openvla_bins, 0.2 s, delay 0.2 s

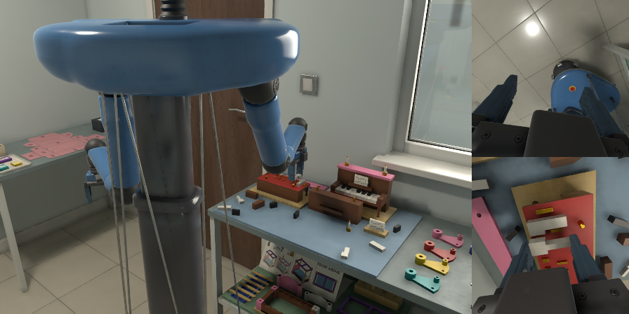R 259 80 1760, 1 93 37, -64 29 -71, 55. L -539 172 1644, 1 93 36, 99 -6 12, 94. Base. Camera 1563, -1 -93 -37

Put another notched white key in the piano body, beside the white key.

128 129 129 128 128 128 129 128 128 128 128 128 128 255 128 128 128
